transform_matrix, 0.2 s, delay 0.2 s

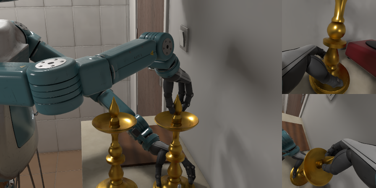R 593 -114 274, 0 -1 -100, 75 66 0, 23, tips 14 29 124, 24 67 125, 6 67 125. L 596 -113 27, 4 -75 -66, -100 2 -9, 83, tips 19 2 125, 21 -96 126, 6 -98 125. Base. Camera 452 -990 648, 4 93 -35, 100 -5 0
right matrix: -0.662 0.749 0.000 0.593 0.749 0.662 -0.008 -0.114 -0.006 -0.005 -1.000 0.274; gripper: 0.023; thumb: 0.014 0.029 0.124; index: 0.024 0.067 0.125; middle: 0.006 0.067 0.125
left matrix: -0.082 -0.996 0.042 0.596 -0.665 0.024 -0.746 -0.113 0.742 -0.089 -0.664 0.027; gripper: 0.083; thumb: 0.019 0.002 0.125; index: 0.021 -0.096 0.126; middle: 0.006 -0.098 0.125
base: 0.000 0.000 0.000

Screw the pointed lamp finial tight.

right matrix: 0.112 0.994 -0.002 0.594 0.994 -0.112 0.001 -0.111 0.001 -0.002 -1.000 0.274; gripper: 0.007; thumb: 0.017 0.047 0.119; index: 0.022 0.056 0.123; middle: 0.006 0.057 0.122
left matrix: -0.078 -0.996 0.039 0.595 -0.671 0.023 -0.741 -0.112 0.738 -0.084 -0.670 0.022; gripper: 0.082; thumb: 0.015 0.001 0.125; index: 0.021 -0.095 0.126; middle: 0.004 -0.096 0.126
